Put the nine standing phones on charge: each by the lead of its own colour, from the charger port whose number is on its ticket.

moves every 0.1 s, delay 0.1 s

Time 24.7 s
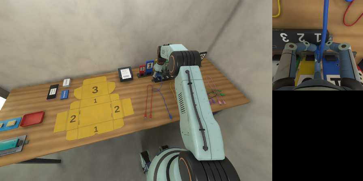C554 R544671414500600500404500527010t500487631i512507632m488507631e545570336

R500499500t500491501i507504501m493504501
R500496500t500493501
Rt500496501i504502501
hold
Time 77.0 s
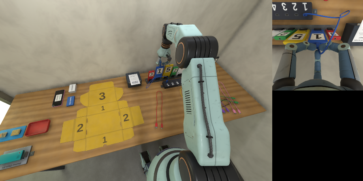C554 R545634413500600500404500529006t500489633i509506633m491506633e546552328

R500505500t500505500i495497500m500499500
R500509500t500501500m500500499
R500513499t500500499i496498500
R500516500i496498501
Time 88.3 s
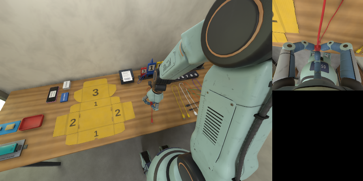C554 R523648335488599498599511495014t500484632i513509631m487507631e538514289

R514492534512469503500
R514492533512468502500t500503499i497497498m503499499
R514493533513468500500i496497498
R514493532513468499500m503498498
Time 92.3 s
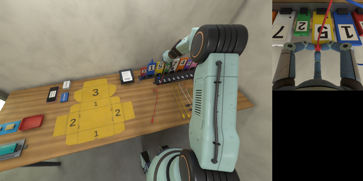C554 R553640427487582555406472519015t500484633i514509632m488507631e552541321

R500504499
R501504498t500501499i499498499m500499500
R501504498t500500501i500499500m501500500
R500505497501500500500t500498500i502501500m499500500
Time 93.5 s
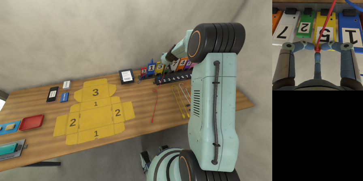C554 R553641427501577564404482523020t500482632i515510632m484509631e548539320

R500503500502502495500
R500504500503501497500m505497499
R500504500506500499500
R502504500507499502500
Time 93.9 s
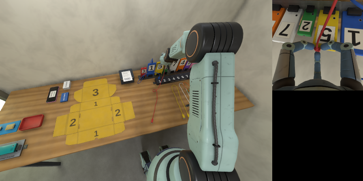C554 R553641427504572569404483523019t500482632i515509632m485508632e547539320

R503503501506498505500
R502503501503496508500
R501503500501495509500i499501500m504499498
R501503500500495509500
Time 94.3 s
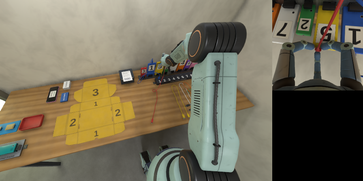C554 R553641427492568573406472517018t500482632i516509632m486508631e550539320

R500503501498495509500i499502500
R501502500497496508500i500500501m501500501
Rt500503499i497499499m503499500
R500501500t500504498i495497497m504498498
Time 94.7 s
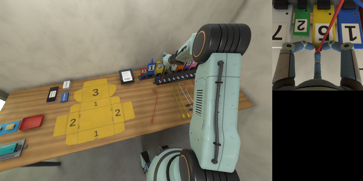C554 R553641427483569570408464513018t500482632i516509633m486508631e553540320

R500501501i496497497m504498498
R500500501i496498498m504498498
R500499501i496498498m504498498
Rt500502499m505498498
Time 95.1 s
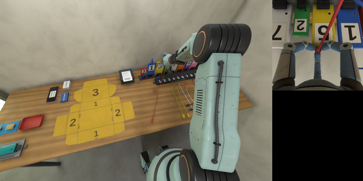C554 R553641427483569570408464513014t500485631i514507631m487507631e553540320

Ri494498497m505497497
Rt500503499i495499498m505498498
Ri496499499
hold
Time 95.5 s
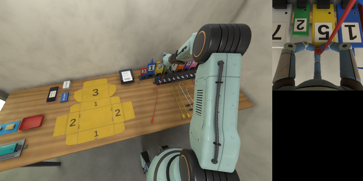C554 R553641427483569570408464513011t500486631i512507631m488506631e553540320

hold
Rm505498497
hold
R500499500t500503499i495498498m506497496
R501494499t500504498i494497497m507496495
R502490495m508496495
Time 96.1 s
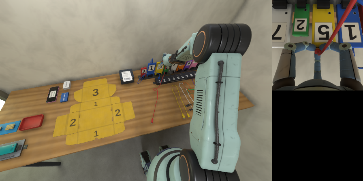C554 R553640427483569570408464513010t500487631i512507631m488506631e553539320

R505491482499500499500t500505498i493496496m509495494
R508495471499501497500
R507501475498502494500
R506505485496503491500t500505497i492496496m510495493
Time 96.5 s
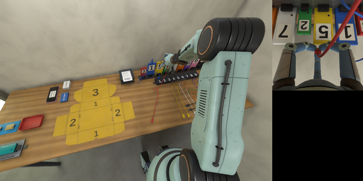C554 R556637418488571569406469515009t500488631i511506630m489506632e553533314

R505506491495504489500t500504498i493497497m509495494
R505506492496505488500
R505508492492506485500
R507513493484508479500m509495493
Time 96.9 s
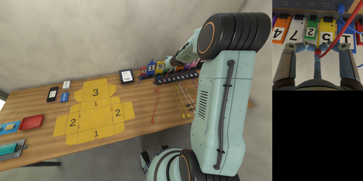C554 R558640414503576565404484522009t500488631i511506631m489506632e549532313

R510514495478509479500t500505497i492496495m510495491
R509514496475508488500t500506496i491495494m511494490
R509513497474507496500t500507495i490495493m512493489
R511514496472505504500t500506497i491496495m511494491
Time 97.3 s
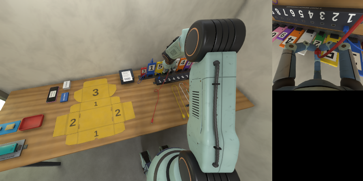C554 R564646411528589536407516533008t500488630i511506630m489506632e545541321

R513516496471504511500t500504498i494497497m509495493
R511521498474501517500i493497497m510495492
R510525501478498520500t500506497i492496495m511494490
R506526504487498514500t500507496i490495494m512493489
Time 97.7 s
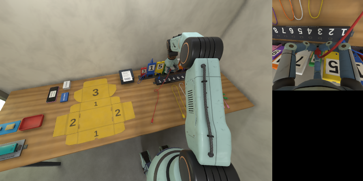C554 R568656409508599493405509529008t500488630i511506631m489506632e554563333

R501525506496499506500
R498516505t500504498i494497497m510495492
Rt500503499i495497498m509495493
R501500501
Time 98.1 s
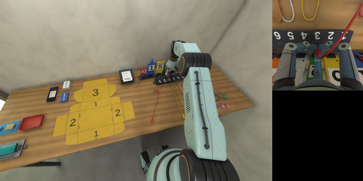C554 R568663411502599489404505528008t500488630i511506631m489506632e557573337

R501499500500500500500m509495492
hold
R500501500
R501507499499499500500
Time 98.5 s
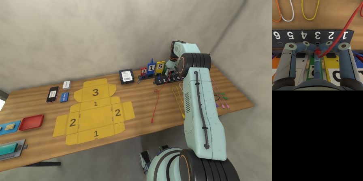C554 R568663411502599490404505528009t500488631i511506631m489506632e557573337

R502514497498498501500
R502515497
R501511499499499500500
R500507500
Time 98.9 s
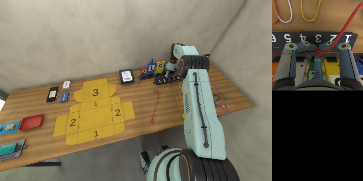C554 R569668410502599487403505525009t500488631i511506631m489506632e557577337

R499507501
R500506502t500504498i493497497m510495491
R501506502
R501507501504500501500t500505497i492497495m510494492
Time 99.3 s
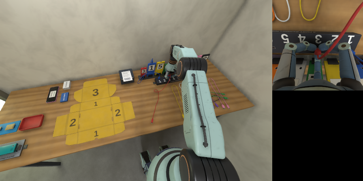C554 R569670411502599487403505525008t500488631i512505631m490506630e557580338

R501509500509500503500t500506496i490497494m510493492
R501506499507500502500t500507496i488496493m510493493
R501505499503500501500i489497494
Ri489497494
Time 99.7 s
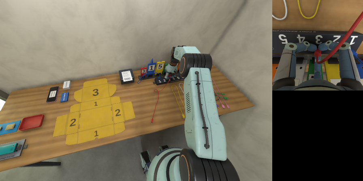C554 R569672412499600497403500525007t500489630i511504630m491506628e558573337

R500504500
hold
Rt500505497i490498495m509494495
R500502500t500502499i496499498m504497498
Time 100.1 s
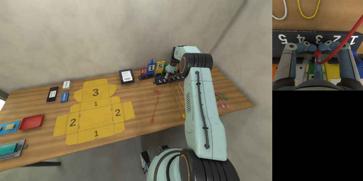C554 R569672412499600497403500525007t500489630i512505630m490506629e558573337

R500500500t500499500i501500500m499500500
R500499500t500497500i502501500m498501500
Rt500495500i504502500m496502500
R500499500500501500500i503502500
R500498500501501500500
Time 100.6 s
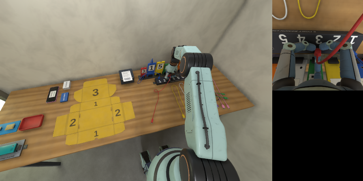C554 R569671411499600496403500526015t500484631i515506631m487508629e558572336

R499496500502501500500t500498501i502502501m498501502
R499493500502501499500t500497501i501503501m497502502
R499492500502501499500i501503501m497502503
R499490501t500498501i501502501
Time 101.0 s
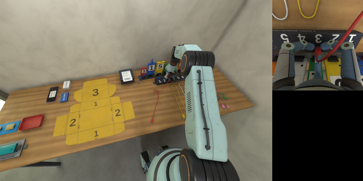C554 R569668411500600500404500527022t500481632i517509632m484509631e557568335

R500493500m498501502
R500497500
hold
Rt500505500i496498500m504498500
hold
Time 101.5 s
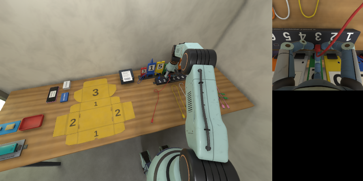C554 R568667411500600500404500527023t500480632i517510632m483510632e557567335

Rt500505500m504497500
Rt500504500i496498500m504497500
Rt500504500i496498500m504497500
Rt500499500i496498500m504498500
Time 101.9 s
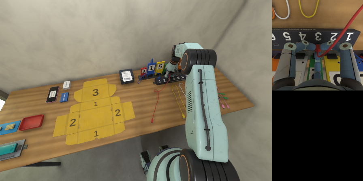C554 R568667411500600500404500527012t500486632i513507632m488507633e557567335

Ri501500500m505498500
Rt500506496i492495494m508496494
Rt500515490i482490484m517490484
Rt500516489i480489482m518490482
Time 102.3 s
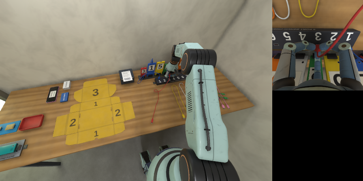C554 R568667411500600500404500527009t500487632i512506632m490505633e557567335

Rt500513491i481489484
R500500500
R500501500
hold
R500502500t500514490i479489482m519489481
hold
R500503500t500516488i477488479m522488478
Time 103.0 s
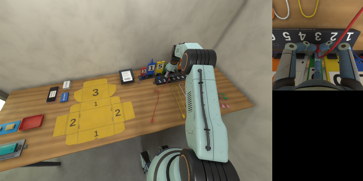C554 R568667412500600500404500527008t500488631i512506632m490506632e557567335

Rt500518486i475487476m524487475
R500504500i474486474m524486473
R500506500
R500508500
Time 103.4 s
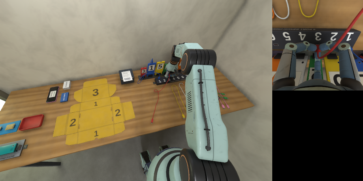C554 R568667412500600500404500527008t500488631i512507632m490506632e557567335

R500511500
R500514500
R500515500
R500515499
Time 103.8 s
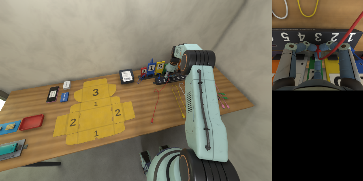C554 R569669413500600501404500527008t500488630i512507632m490506631e557569336

R500512499t500518486i475485474m524486475
R500509499t500511492i483490486m516490487
Rt500502499i496498498m504498499
R500508499t500498500i501501500m499500501
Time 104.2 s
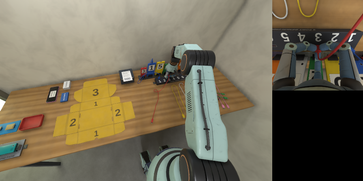C554 R569669412500600500404500527009t500488630i512507632m490506631e557569336

R500507499t500496500i503502500m497502500
R500504500t500492501i506504500m493504500
R500499500t500492502i507504501m492504501
R500497499t500495502i504502501m494503501
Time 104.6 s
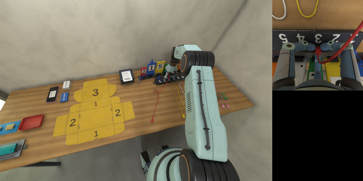C554 R568670412500600500404500527024t500480632i517511632m483510632e557569335

hold
R500499500
hold
hold
R500487500
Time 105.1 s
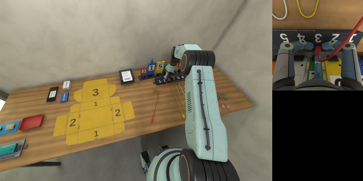C554 R568670412500600500404500527026t500479632i518511633m481511632e557569335

R499473499
R496466491
R491468481499501500500
R485472468
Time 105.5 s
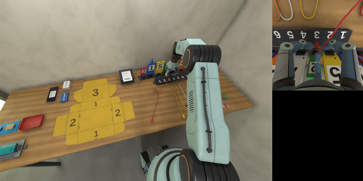C554 R566657407500600500404500528026t500479632i518511633m481511632e556557331

R482477456499504500500
R486481449498515500500
R492484448497526500500t500501500
R501489452497537500500t500505498i494496497m505497497
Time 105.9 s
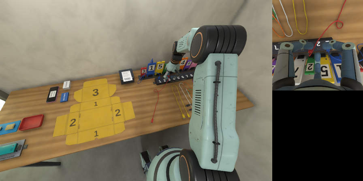C554 R561649387500600498412501547026t500479632i518511633m481511632e552537318

R508493457496544499500t500502500i498499500m502499500
R511495461495547498500t500506497i492495495m508496496
R512495462495548497500t500499501i501500501m499501501
R512494462495548497500m499500501
